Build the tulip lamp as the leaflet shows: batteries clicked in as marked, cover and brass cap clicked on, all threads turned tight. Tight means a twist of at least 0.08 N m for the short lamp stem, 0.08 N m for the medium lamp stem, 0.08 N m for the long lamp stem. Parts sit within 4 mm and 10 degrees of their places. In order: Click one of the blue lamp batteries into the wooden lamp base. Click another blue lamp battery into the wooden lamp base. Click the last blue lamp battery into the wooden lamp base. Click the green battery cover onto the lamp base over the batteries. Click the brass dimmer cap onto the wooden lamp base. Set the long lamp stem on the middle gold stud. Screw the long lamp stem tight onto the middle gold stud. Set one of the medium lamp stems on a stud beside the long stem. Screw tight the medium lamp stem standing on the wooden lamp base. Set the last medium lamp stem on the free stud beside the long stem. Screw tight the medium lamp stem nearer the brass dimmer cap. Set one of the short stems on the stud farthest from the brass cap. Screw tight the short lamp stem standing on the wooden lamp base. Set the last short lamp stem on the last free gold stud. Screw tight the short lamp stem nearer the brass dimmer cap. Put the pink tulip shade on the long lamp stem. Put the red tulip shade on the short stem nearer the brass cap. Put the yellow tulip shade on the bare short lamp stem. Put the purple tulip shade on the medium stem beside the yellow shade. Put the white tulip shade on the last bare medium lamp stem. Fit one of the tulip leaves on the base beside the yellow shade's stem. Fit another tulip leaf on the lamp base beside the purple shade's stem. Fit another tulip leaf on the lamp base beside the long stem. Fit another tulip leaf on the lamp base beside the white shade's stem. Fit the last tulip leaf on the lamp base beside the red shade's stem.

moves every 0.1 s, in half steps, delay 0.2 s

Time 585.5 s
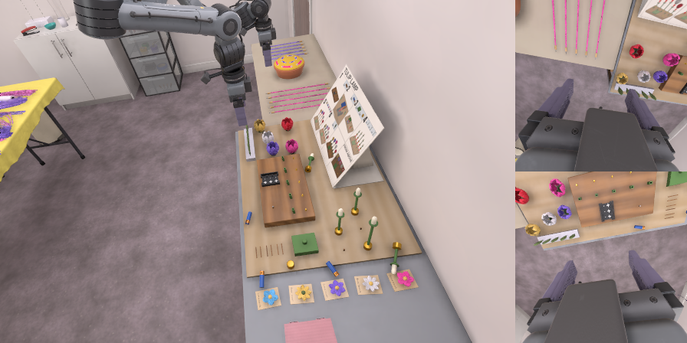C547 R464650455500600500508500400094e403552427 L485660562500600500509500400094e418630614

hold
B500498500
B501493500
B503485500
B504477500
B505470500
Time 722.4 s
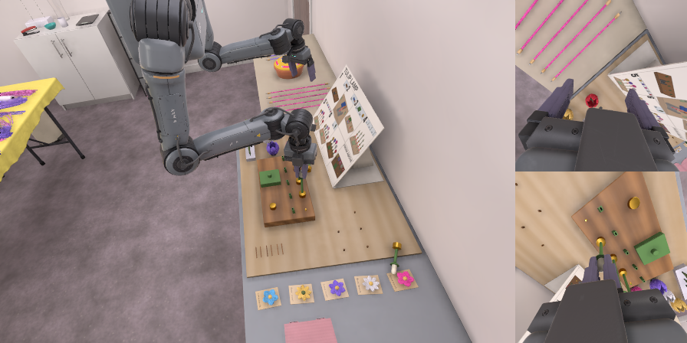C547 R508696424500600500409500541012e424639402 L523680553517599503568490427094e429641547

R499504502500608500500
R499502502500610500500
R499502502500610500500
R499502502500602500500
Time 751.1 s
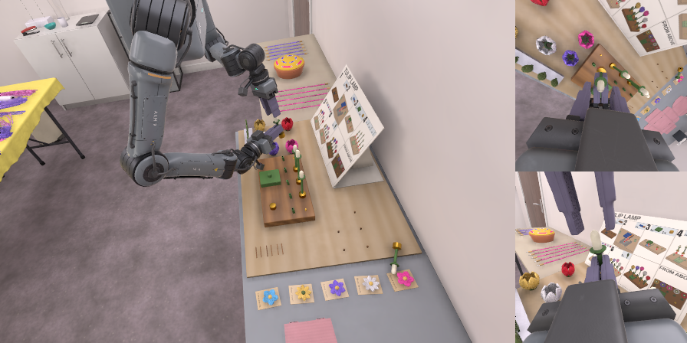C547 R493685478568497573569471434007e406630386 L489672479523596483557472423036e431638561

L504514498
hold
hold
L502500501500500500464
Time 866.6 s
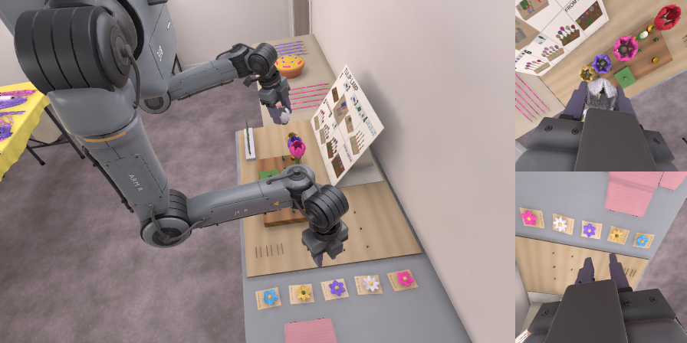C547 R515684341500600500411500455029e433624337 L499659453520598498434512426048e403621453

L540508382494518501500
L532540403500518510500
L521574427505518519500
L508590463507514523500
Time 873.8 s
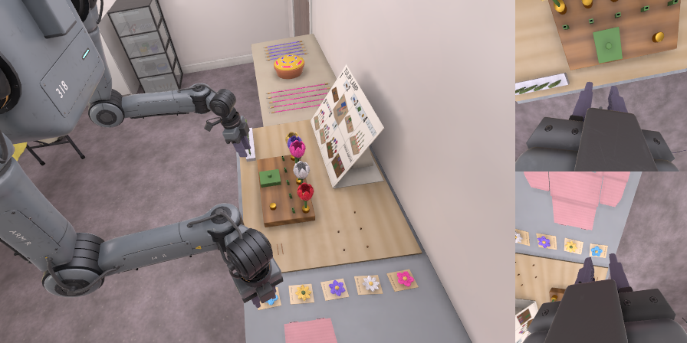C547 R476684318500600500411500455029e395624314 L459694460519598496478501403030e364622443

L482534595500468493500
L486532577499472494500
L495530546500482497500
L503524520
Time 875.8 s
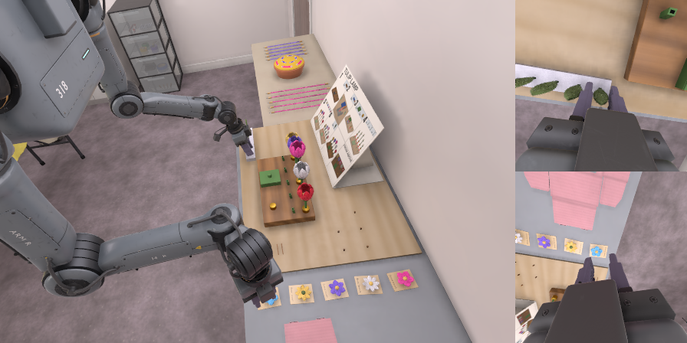C547 R476684318500600500411500455029e395624314 L459722488525597502508500400030e375623454

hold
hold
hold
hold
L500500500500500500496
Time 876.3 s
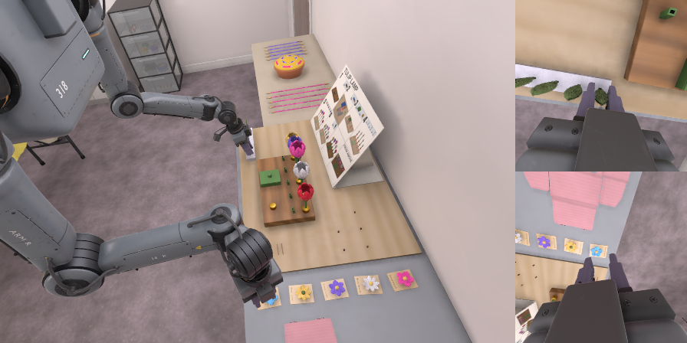C547 R476684318500600500411500455029e395624314 L459722488526597502508500400022e375623454

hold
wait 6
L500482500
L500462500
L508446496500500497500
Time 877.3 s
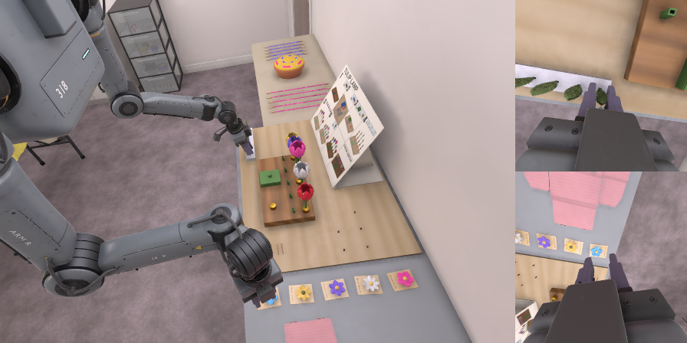C547 R476684318500600500411500455029e395624314 L459721488525597502508500400020e375623454

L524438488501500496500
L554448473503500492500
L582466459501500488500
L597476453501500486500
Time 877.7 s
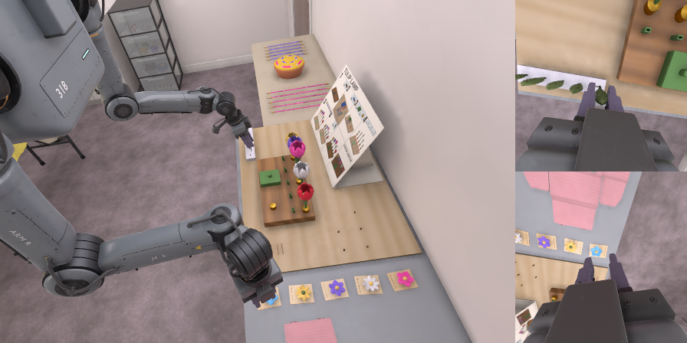C547 R476684318500600500411500455029e395624314 L464708485529596503508501400022e373623450

L597480453502500484500
L585482459501502486500
L567488466499502489500
L541502479
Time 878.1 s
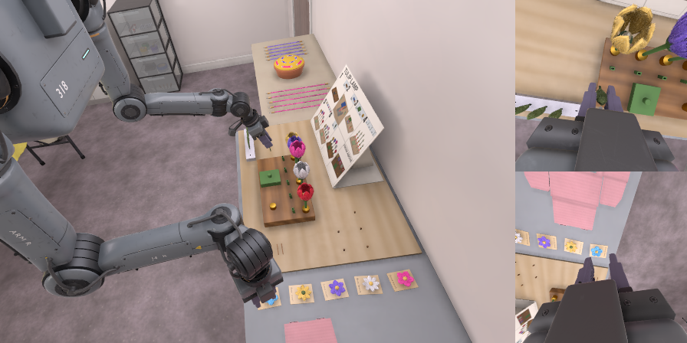C547 R476684318500600500411500455029e395624314 L485704475539592504508501400020e382624449

L519516492500500497496
L504514501501500498509
hold
hold
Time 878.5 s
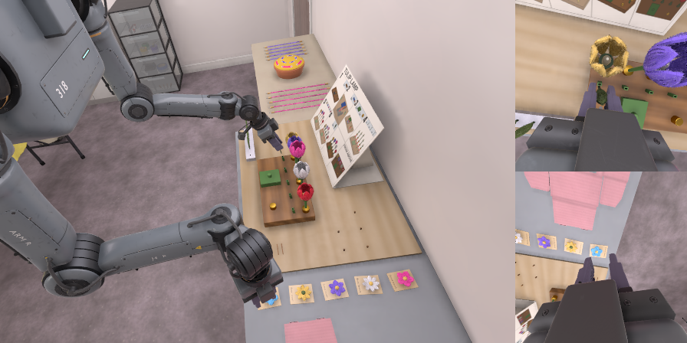C547 R476684318500600500411500455029e395624314 L491705472542591503508500400019e386624449

hold
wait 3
L500500500500502500500
L501504498500516500500
L501510498500530500500
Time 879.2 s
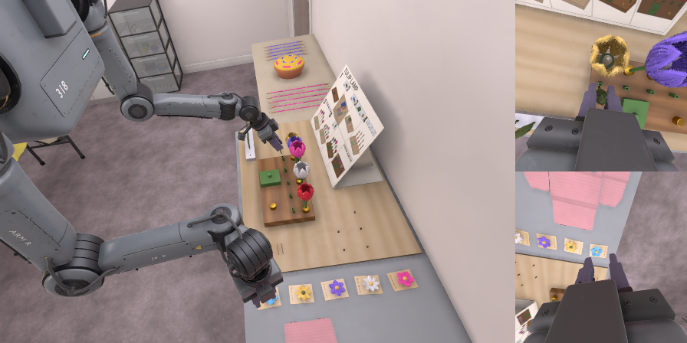C547 R476684318500600500411500455029e395624314 L491705472542591503507500400020e386624449

L503510500498530499500
L501508498498526499500
L500504497500516500500
hold
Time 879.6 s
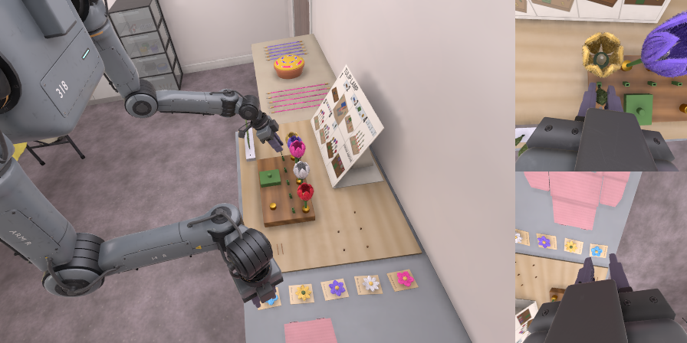C547 R476684318500600500411500455029e395624314 L491707472542590495488500401020e388623453

hold
hold
L502502501502508501500
L503506500504518501500
L503512500
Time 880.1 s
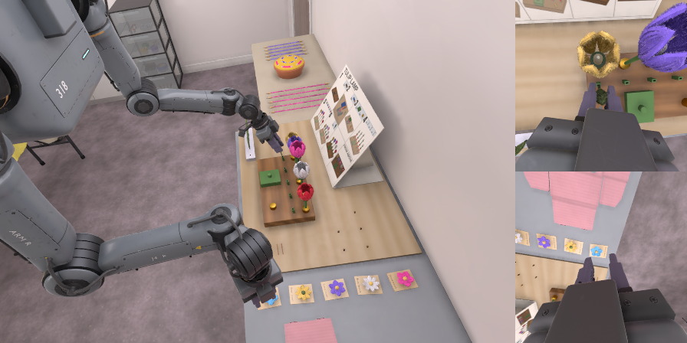C547 R476684318500600500411500455029e395624314 L491707472542591493483500401020e389623454

L502516501500504500500
L503518500
L504518501
L503516500
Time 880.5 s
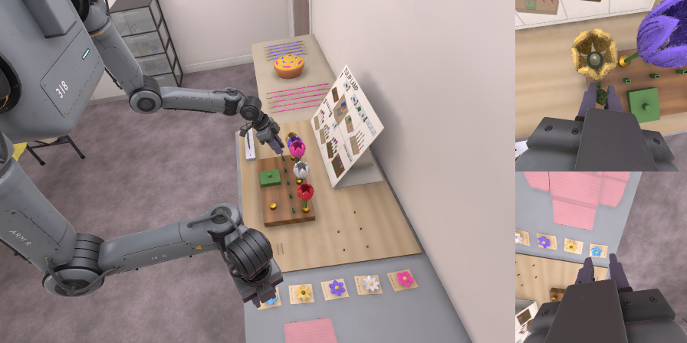C547 R476684318500600500411500455029e395624314 L492710472541591491475502403020e391622457

L503514500
hold
L500502500
hold
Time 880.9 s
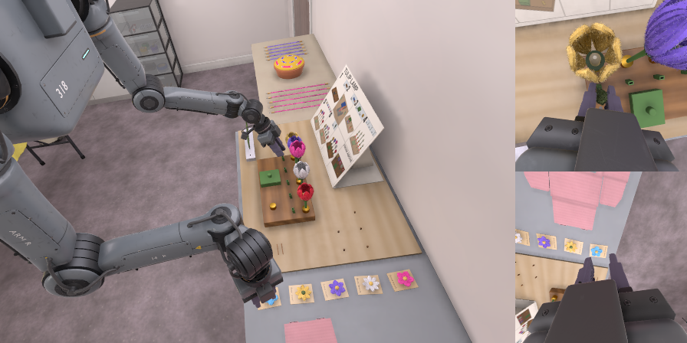C547 R476684318500600500411500455029e395624314 L492714472541591491475502403020e394622457

hold
hold
L500500500500500500514
hold
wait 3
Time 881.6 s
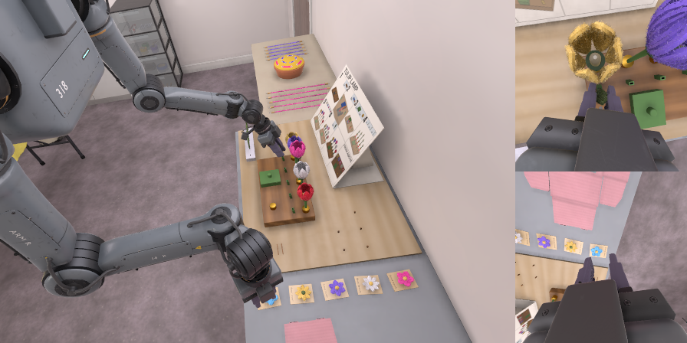C547 R476684318500600500411500455029e395624314 L492714472541591491475502403028e394622457

hold
L500498500
L492482501
L481464505
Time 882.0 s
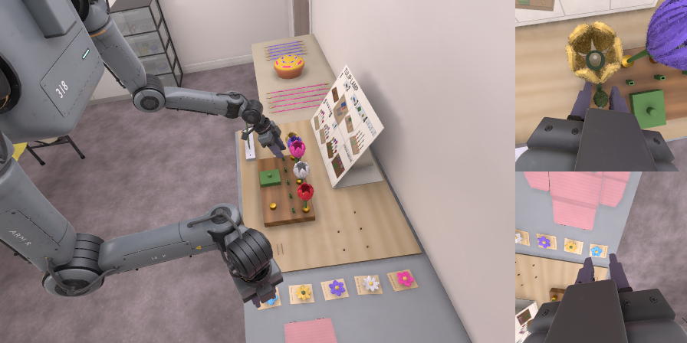C547 R476684318500600500411500455029e395624314 L492714472541591491475502403034e394622457

L463452515500496503500
L446452527501492506500
L426472547501484508500
L408494563500476513496
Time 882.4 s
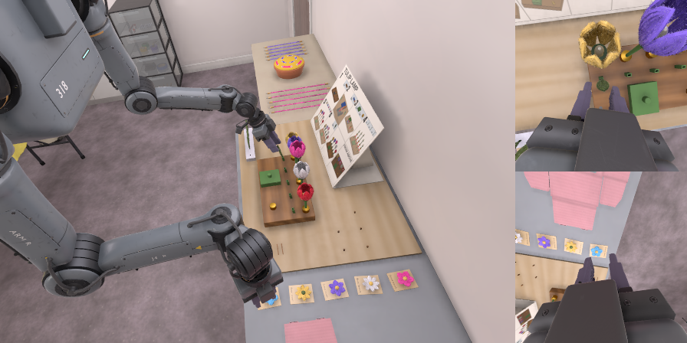C547 R476684318500600500411500455029e395624314 L485704475539592493478502402034e383623457

L401504570499472514500
L403504570500472513500e456496489
L414504562499474512500
L428506551499478512500
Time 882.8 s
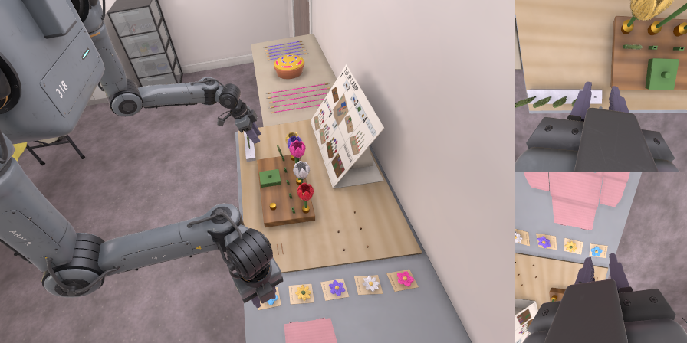C547 R476684318500600500411500455029e395624314 L466703488532595499495501400034e374622456

L458514531500488507500
L486520515500496503500
L499514504
hold
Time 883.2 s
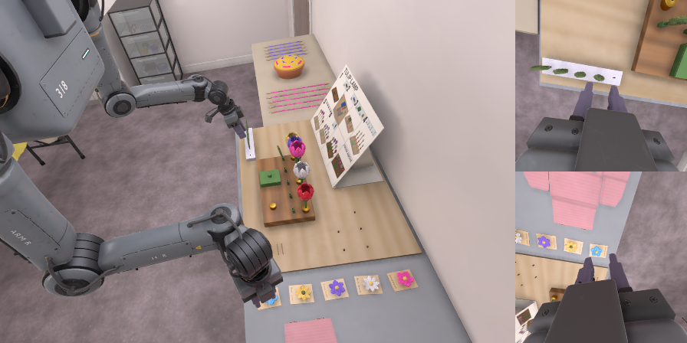C547 R476684318500600500411500455029e395624315 L453706497526597502508500400030e369621455

hold
L504514501
L510530503500498500500
L515540504
